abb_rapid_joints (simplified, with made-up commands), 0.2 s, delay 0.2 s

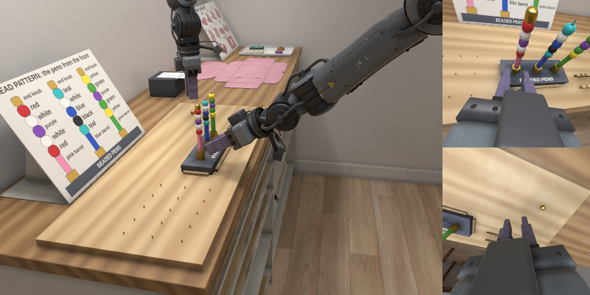R joints 60 35 -107 77 -51 -16 103, 427 -244 116, -1 0 -100, 46 -89 0, 24. L joints -33 -1 -24 83 12 7 -7, 286 56 86, 82 -21 -53, -25 -97 0, 26. Torso joints 745. Base. Camera 65 935 502, 21 -88 -42, -98 -21 -4
T_ROB_R: MoveAbsJ [59.8,35.1,-107.2,77.2,-50.7,-16.3,102.6], v10, fine, tool0;
T_ROB_R: g_MoveTo 23.8;
T_ROB_L: MoveAbsJ [-32.9,-0.6,-24.1,82.9,12.0,6.7,-7.0], v10, fine, tool0;
T_ROB_L: g_MoveTo 26.0;
Set_torso [745.1];
Set_base [0.0,0.0,0.0];

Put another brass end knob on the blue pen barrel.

T_ROB_R: MoveAbsJ [58.0,35.5,-109.4,64.1,-44.8,-7.8,88.4], v300, fine, tool0;
T_ROB_L: MoveAbsJ [-32.8,-0.6,-24.1,82.7,12.0,6.8,-7.0], v10, fine, tool0;
Set_base [-0.1,0.0,0.0];
